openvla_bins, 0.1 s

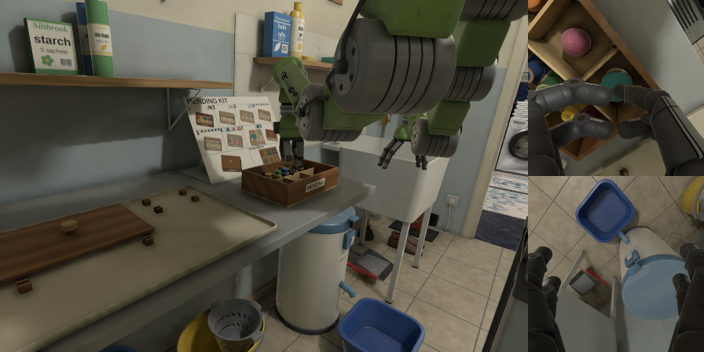R 505 -41 1089, -5 95 30, -100 -2 -9, 126, tips 18 -74 147, 18 74 147, -18 74 147, -18 -74 147. L 80 -21 849, 4 95 30, 8 29 -95, 0, tips 0 4 149, 18 -12 109, -18 -10 109, -18 10 110. Base. Camera 331, 5 -95 -31

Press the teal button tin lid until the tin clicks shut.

128 128 128 128 128 128 255 128 128 128 128 128 128 128 128 128 128 128 128 127 129 128 125 130 132 1 128 129 129 128 128 128 128 128 128 128 128 128 128 128 128
